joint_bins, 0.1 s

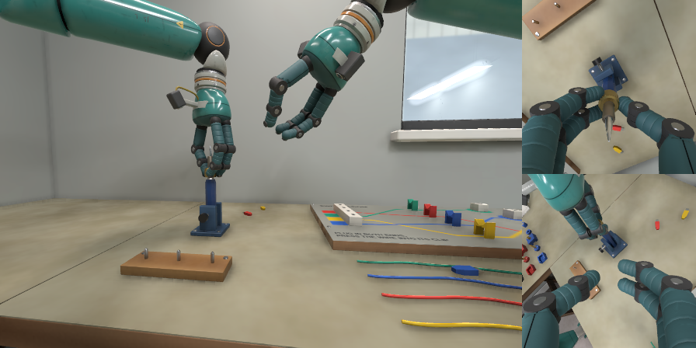R joints 100 53 -42 106 -86 74 -61, 515 19 185, 19 65 -74, 75 -58 -32, 19, tips 0 -19 146, 12 18 147, -12 17 146. L joints 125 59 -85 86 -73 91 110, 559 154 108, 0 1 -100, 55 84 1, 12, tips 0 17 145, 12 -13 146, -12 -10 146. Torso joints 395. Base. Camera 188 11 122, 99 12 -6, 12 -99 0

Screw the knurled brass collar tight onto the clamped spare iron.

128 128 128 128 128 128 128 39 128 128 128 128 128 128 128 128 128 125 128 132 128 126 130 87 0 128 129 129 128 127 129 128 128 128 128 128 128 128
